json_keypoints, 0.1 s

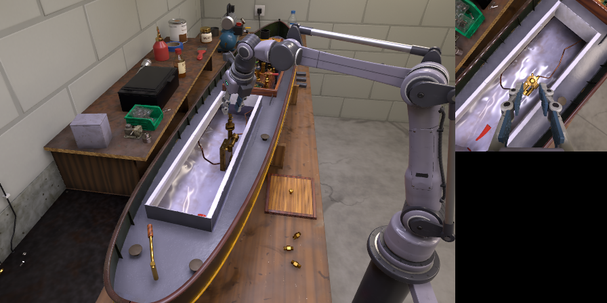R 495 -281 1125, 23 -35 -91, -83 -56 0, 31. Camera 361 567 1588, 14 -79 -59, -99 -17 0
{"arm": {"points": [467.1, -239.4, 1234.5, 516.3, -266.4, 1125.4, 474.2, -295.2, 1125.4]}}

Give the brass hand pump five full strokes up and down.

{"arm": {"points": [467.6, -240.8, 1232.2, 516.7, -267.8, 1123.1, 474.6, -296.6, 1123.2]}}
